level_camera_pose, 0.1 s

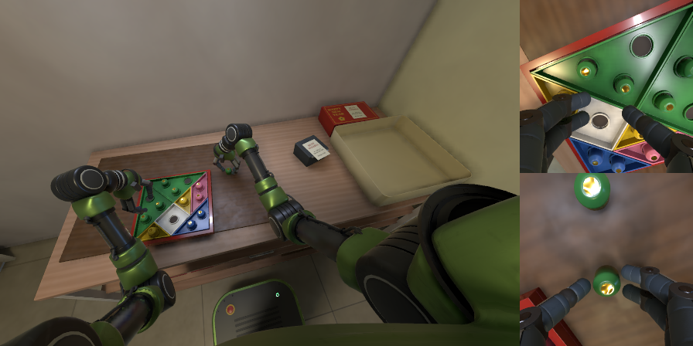R -145 678 524, 0 100 0, 99 0 -14, 32, tips 0 -25 145, 12 24 147, -12 24 147. L -406 593 312, 0 100 0, 27 0 96, 33, tips 0 25 145, 12 -25 146, -12 -25 147. Base. Camera 714, 0 80 60, 100 0 0
R464670381500600500599500486032t500500500i500500500m500500500 L399648328500600500527500596033t500500500i500500500m500500500 B500500500

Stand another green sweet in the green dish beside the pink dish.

R464670381500600500599500486026t500504500i500495500m500494500 Lm500501500
